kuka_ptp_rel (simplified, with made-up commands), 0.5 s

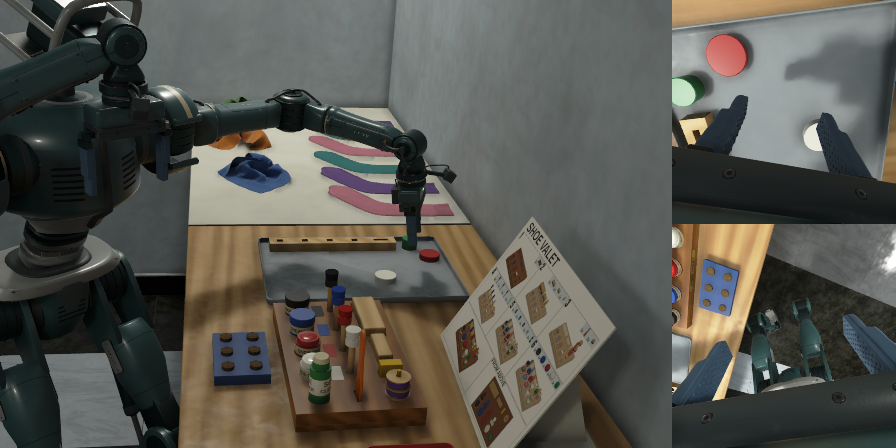R joints 124 30 -84 91 -59 111 -106, 397 -117 399, 0 0 -100, -10 -100 0, 110. L joints 82 87 -88 74 -91 77 19, 398 638 95, 12 7 -99, 52 -85 0, 69. Torso joints 358. Base. Camera 1449 -822 859, -61 69 -39, 73 68 5

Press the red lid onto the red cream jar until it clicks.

R: PTP_REL {A1 -0.05, A2 0.07, A3 -0.02, A4 0.10, A5 -0.03, A6 -0.06, A7 0.00}
L: PTP_REL {A1 0.91, A2 -5.39, A3 -10.06, A4 -21.26, A5 8.82, A6 -8.26, A7 -12.53}
